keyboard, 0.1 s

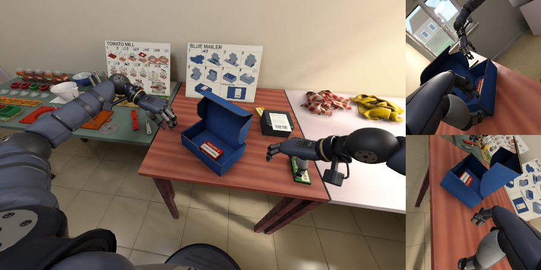R 265 430 265, 6 100 4, -68 1 73, 76, tips 15 1 124, 24 92 125, 7 93 125, -10 40 66, -21 39 60. L -140 405 430, 37 93 -9, -86 37 34, 29, tips 15 -24 124, 23 -68 126, 6 -69 125, -10 -40 66, -22 -39 60. Base. Camera 524, 0 73 69, 100 0 0

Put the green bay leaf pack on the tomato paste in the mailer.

R> d14 f3 w5 k1 q4 L> d9 f1 w3 i1 e4 l1
